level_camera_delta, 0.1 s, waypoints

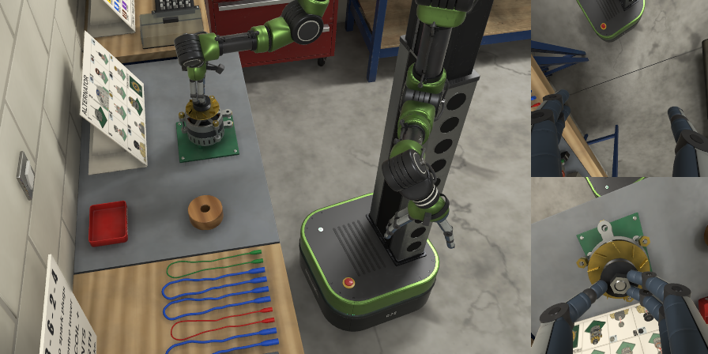R -239 1245 1409, -1 100 -4, -7 -4 -100, 25, tips 0 -25 145, 12 18 147, -12 16 148. L 340 1183 814, 0 100 0, 96 0 -28, 126, tips 0 75 145, 12 -74 147, -12 -74 147. Base. Camera 1439, -2 76 65, 100 3 0

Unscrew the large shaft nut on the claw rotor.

R499501499500453500476t500517495i500487496m500488495 L500500500500500500500 B500500500
